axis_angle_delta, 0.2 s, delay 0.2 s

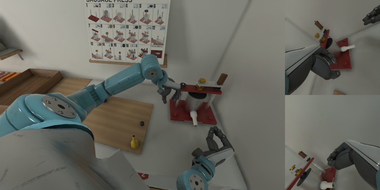R 476 46 151, 82 58 -6, 58 -82 -1, 0, tips 14 42 123, 22 50 125, 4 50 125. L 479 265 158, 1 -1 -100, -95 31 -2, 35, tips 15 -22 124, 24 -72 126, 6 -71 125. Base. Head 47 42. Camera 110 61 554, 50 54 -67, 74 -68 0

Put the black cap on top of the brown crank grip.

right position: 0.0 0.0 0.0; rotation: 0.09 -0.28 -0.95 0.1; gripper: 0.0; thumb: 0.1 0.2 -0.1; index: 0.0 -0.2 0.0; middle: 0.0 -0.1 -0.1
left position: -7.5 3.7 -6.1; rotation: 0.13 0.08 -0.99 5.0; gripper: 3.5; thumb: 0.0 0.0 0.0; index: 0.0 0.0 0.0; middle: 0.0 -0.1 0.0
base: 0.0 0.0 0.0
